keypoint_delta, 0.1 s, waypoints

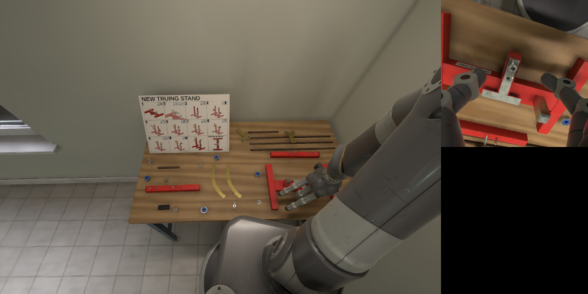R 377 762 271, 0 100 0, -97 0 -26, 74, tips 0 -50 176, 30 122 160, 0 48 178, -30 124 157. Base. Camera 859, 0 83 55, 100 0 0

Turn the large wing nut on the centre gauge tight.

R494502498496500499504500501t500500499i500504496m500500500r500499500 B500500500
